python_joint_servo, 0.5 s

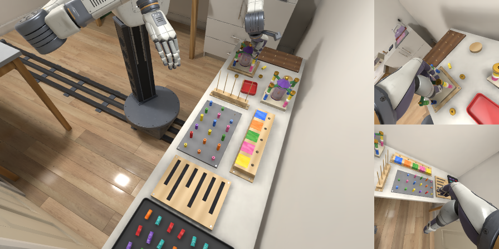R joints 90 46 -68 123 -115 98 -110, 504 -149 1088, 0 0 -100, 100 0 0, 96, tips 15 -12 123, 21 106 124, 4 106 125, -13 107 122, -28 104 102. L joints 97 44 -111 92 75 -105 147, 552 341 918, 1 0 -100, 19 -98 0, 7, tips 14 -31 124, 15 -62 125, 7 -45 63, -10 -43 56, -22 -42 51. Torso joints 673. Base. Camera 1014 -471 1517, -44 38 -81, 61 79 4
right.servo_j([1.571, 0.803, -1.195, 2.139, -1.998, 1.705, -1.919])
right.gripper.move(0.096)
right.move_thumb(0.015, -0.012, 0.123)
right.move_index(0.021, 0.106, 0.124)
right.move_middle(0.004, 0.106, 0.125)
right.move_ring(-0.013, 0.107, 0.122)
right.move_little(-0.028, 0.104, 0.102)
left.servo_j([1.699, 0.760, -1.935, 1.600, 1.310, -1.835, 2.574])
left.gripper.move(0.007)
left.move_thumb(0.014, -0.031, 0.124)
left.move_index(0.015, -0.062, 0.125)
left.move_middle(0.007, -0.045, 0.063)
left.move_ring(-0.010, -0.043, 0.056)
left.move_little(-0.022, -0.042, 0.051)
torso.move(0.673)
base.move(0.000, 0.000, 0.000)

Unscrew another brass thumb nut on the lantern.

right.servo_j([1.571, 0.803, -1.195, 2.138, -1.998, 1.704, -1.919])
left.servo_j([1.705, 0.732, -1.950, 1.547, 1.373, -1.851, 2.633])
left.gripper.move(0.000)
left.move_thumb(0.017, -0.044, 0.121)
left.move_index(0.017, -0.051, 0.122)
left.move_ring(-0.010, -0.042, 0.056)
left.move_little(-0.021, -0.041, 0.051)
